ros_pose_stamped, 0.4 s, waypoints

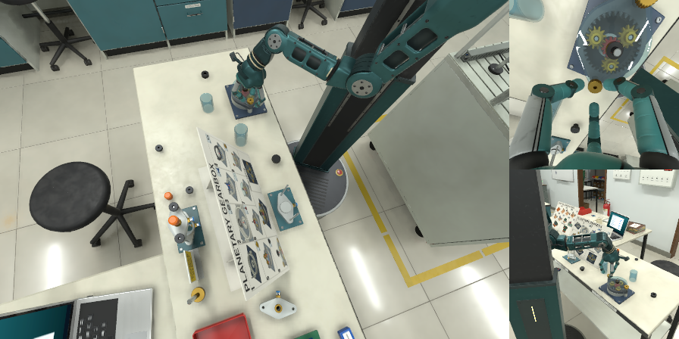R 49 -399 96, 0 1 -100, -47 88 1, 42, tips 0 -26 152, 22 13 152, -31 18 155. Base. Camera 595 -276 787, -37 -4 -93, -26 96 6
pose: {position: {x: 0.0494, y: -0.3993, z: 0.0961}, orientation: {x: -0.241, y: 0.970, z: 0.005, w: 0.003}}
gripper: {position: 0.0415}
thumb: {thumb_x: 0.0000, thumb_y: -0.0262, thumb_z: 0.1522}
index: {index_x: 0.0221, index_y: 0.0128, index_z: 0.1524}
middle: {middle_x: -0.0307, middle_y: 0.0177, middle_z: 0.1546}
base: {forward: 0.0000, left: 0.0000, turn_left: 0.000}

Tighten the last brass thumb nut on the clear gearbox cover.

pose: {position: {x: 0.0477, y: -0.3995, z: 0.0960}, orientation: {x: -0.644, y: 0.765, z: 0.002, w: 0.002}}
gripper: {position: 0.0365}
thumb: {thumb_x: 0.0000, thumb_y: -0.0264, thumb_z: 0.1521}
index: {index_x: 0.0224, index_y: 0.0131, index_z: 0.1524}
middle: {middle_x: -0.0240, middle_y: 0.0138, middle_z: 0.1525}
base: {forward: 0.0001, left: 0.0000, turn_left: 0.000}
